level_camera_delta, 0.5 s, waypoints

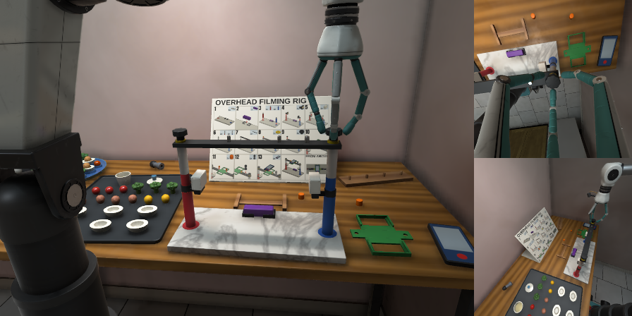R 195 182 618, 0 100 0, 67 0 -75, 41, tips 0 -27 200, 23 14 200, -23 14 199. Base. Camera 1253, -2 35 93, 100 5 0

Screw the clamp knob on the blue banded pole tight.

R500500501500367500501t500500500i500500500m501500500 B500500500
